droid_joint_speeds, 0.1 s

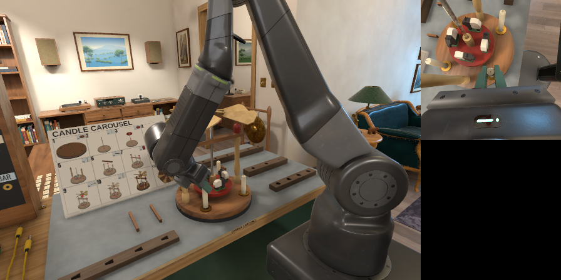R joints -51 40 110 -35 58 151, 395 154 977, 16 -57 -81, -96 -27 0, 15. Torso joints 531. Base. Camera -129 443 1319, 82 -49 -31, -53 -85 -4

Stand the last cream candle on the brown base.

[0.00, 0.11, 0.00, -0.04, -0.09, 0.07, 1.00, 0.000, 0.000, 0.000, 0.00]
